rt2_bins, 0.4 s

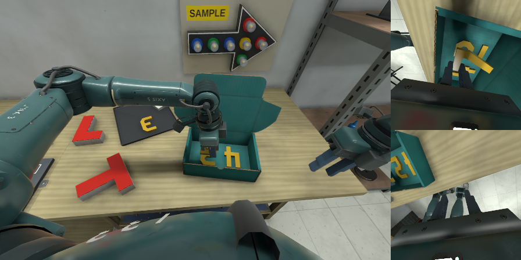R 402 -239 141, -4 26 -97, 13 -96 -26, 40. L 426 47 85, 2 -16 -99, 99 14 -1, 15. Base. Head 15 46. Camera 107 21 509, 67 18 -72, 26 -97 0

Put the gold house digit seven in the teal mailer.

0 128 128 128 128 128 128 162 128 128 88 128 128 128 231 128 128 128 128 128
